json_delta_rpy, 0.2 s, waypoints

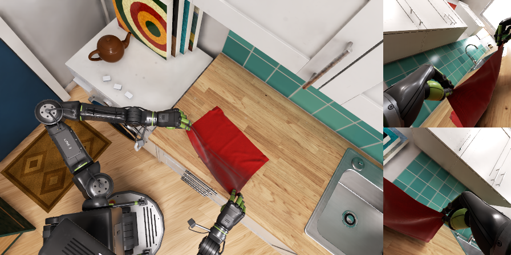R 559 128 1083, 57 62 -54, 36 40 84, 0, tips 14 40 124, 26 48 125, 3 46 125, -10 43 56, -22 42 51. L 406 424 1086, 76 -11 -64, -63 12 -77, 0, tips 15 -40 125, 24 -49 125, 7 -51 127, -10 -43 56, -22 -42 51. Camera 279 129 2083, 14 28 -95, 98 -14 10

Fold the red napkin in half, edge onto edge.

{"right": {"position": {"x": -0.6, "y": 6.0, "z": 35.6}, "rotation": {"roll": -1.4, "pitch": 1.2, "yaw": -1.5}, "thumb": {"thumb_x": 2.8, "thumb_y": 18.1, "thumb_z": -7.0}, "index": {"index_x": -4.6, "index_y": -9.4, "index_z": -3.9}, "middle": {"middle_x": 2.3, "middle_y": -6.7, "middle_z": -3.6}, "ring": {"ring_x": -0.1, "ring_y": 0.3, "ring_z": -0.2}, "little": {"little_x": 0.6, "little_y": -0.9, "little_z": 0.7}}, "left": {"position": {"x": 7.2, "y": 9.9, "z": 36.3}, "rotation": {"roll": 0.3, "pitch": 2.0, "yaw": 0.5}, "thumb": {"thumb_x": 1.0, "thumb_y": -12.0, "thumb_z": -4.0}, "index": {"index_x": -2.0, "index_y": 4.0, "index_z": -2.0}, "middle": {"middle_x": -1.0, "middle_y": 6.0, "middle_z": -4.0}, "ring": {"ring_x": -0.1, "ring_y": -0.3, "ring_z": -0.2}, "little": {"little_x": 0.4, "little_y": 0.0, "little_z": 0.0}}}
